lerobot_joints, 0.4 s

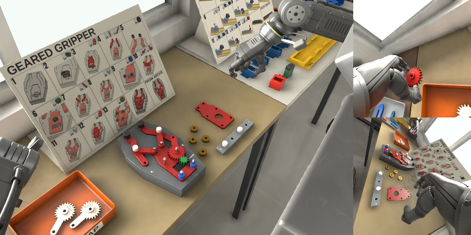R joints 127 102 -118 124 105 -68 -27, 378 -347 153, 1 0 -100, 65 76 0, 32, tips 13 9 92, 13 70 92, 5 36 62, -9 34 55, -18 33 50. L joints 105 47 -116 95 61 -68 87, 606 272 103, 0 0 -100, -88 -48 0, 26, tips 13 -14 90, 13 -67 91, 5 -38 53, -9 -35 47, -18 -35 43. Torso joints 605. Base. Camera 128 323 701, 40 -56 -72, -80 -59 1
{"right_j1.pos": 127.4, "right_j2.pos": 101.7, "right_j3.pos": -117.6, "right_j4.pos": 123.6, "right_j5.pos": 105.2, "right_j6.pos": -67.8, "right_j7.pos": -27.2, "right_grip.pos": 40, "right_thumb_x.pos": 13.3, "right_thumb_y.pos": 8.7, "right_thumb_z.pos": 91.8, "right_index_x.pos": 12.7, "right_index_y.pos": 70.4, "right_index_z.pos": 92.2, "right_middle_x.pos": 5.4, "right_middle_y.pos": 36.3, "right_middle_z.pos": 61.9, "right_ring_x.pos": -8.7, "right_ring_y.pos": 34.3, "right_ring_z.pos": 55.2, "right_little_x.pos": -18.0, "right_little_y.pos": 32.9, "right_little_z.pos": 50.1, "left_j1.pos": 105.2, "left_j2.pos": 46.9, "left_j3.pos": -115.9, "left_j4.pos": 95.5, "left_j5.pos": 60.8, "left_j6.pos": -67.9, "left_j7.pos": 86.8, "left_grip.pos": 33, "left_thumb_x.pos": 13.3, "left_thumb_y.pos": -13.6, "left_thumb_z.pos": 90.5, "left_index_x.pos": 13.1, "left_index_y.pos": -67.0, "left_index_z.pos": 90.8, "left_middle_x.pos": 5.1, "left_middle_y.pos": -37.9, "left_middle_z.pos": 53.1, "left_ring_x.pos": -8.8, "left_ring_y.pos": -35.2, "left_ring_z.pos": 46.9, "left_little_x.pos": -18.4, "left_little_y.pos": -34.8, "left_little_z.pos": 42.6, "t1.pos": 605.1, "forward.pos": 0.0, "left.pos": 0.0, "turn_left.pos": 0.0}

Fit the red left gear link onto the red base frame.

{"right_j1.pos": 127.2, "right_j2.pos": 100.7, "right_j3.pos": -118.2, "right_j4.pos": 122.8, "right_j5.pos": 105.3, "right_j6.pos": -67.2, "right_j7.pos": -27.3, "right_grip.pos": 40, "right_thumb_x.pos": 13.3, "right_thumb_y.pos": 8.7, "right_thumb_z.pos": 91.8, "right_index_x.pos": 12.5, "right_index_y.pos": 70.7, "right_index_z.pos": 92.3, "right_middle_x.pos": 5.4, "right_middle_y.pos": 36.9, "right_middle_z.pos": 61.3, "right_ring_x.pos": -8.7, "right_ring_y.pos": 34.4, "right_ring_z.pos": 54.7, "right_little_x.pos": -17.3, "right_little_y.pos": 33.0, "right_little_z.pos": 49.5, "left_j1.pos": 104.7, "left_j2.pos": 46.3, "left_j3.pos": -115.9, "left_j4.pos": 94.2, "left_j5.pos": 61.1, "left_j6.pos": -67.4, "left_j7.pos": 86.2, "left_grip.pos": 14, "left_thumb_x.pos": 13.6, "left_thumb_y.pos": -17.8, "left_thumb_z.pos": 90.0, "left_index_x.pos": 14.1, "left_index_y.pos": -62.4, "left_index_z.pos": 90.4, "left_middle_x.pos": 5.1, "left_middle_y.pos": -37.9, "left_middle_z.pos": 53.0, "left_ring_x.pos": -9.0, "left_ring_y.pos": -35.3, "left_ring_z.pos": 46.8, "left_little_x.pos": -18.0, "left_little_y.pos": -34.9, "left_little_z.pos": 42.5, "t1.pos": 605.1, "forward.pos": -69.3, "left.pos": 7.7, "turn_left.pos": 0.0}
